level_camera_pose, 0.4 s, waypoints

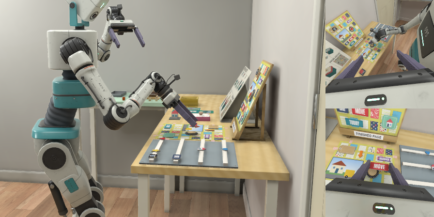R 140 371 1713, 70 71 -10, -14 0 -99, 71. L -162 37 2009, 39 65 -65, -87 3 -50, 128. Base. Camera 1236, 0 18 98, 100 0 0
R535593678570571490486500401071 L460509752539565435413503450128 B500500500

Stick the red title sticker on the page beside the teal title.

R523595699570571491487500401056
